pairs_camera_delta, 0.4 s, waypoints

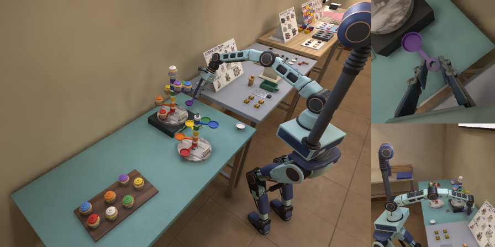R 78 -213 1657, -50 79 36, -45 -59 67, 28. Base. Camera 996, 4 -76 -64

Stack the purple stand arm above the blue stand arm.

position x=+14 y=+2 z=-141 rotation rx=+5.8 ry=-14.6 rz=-20.6 grip=-28 | base forward=+0 left=+0 turn_left=+0.0
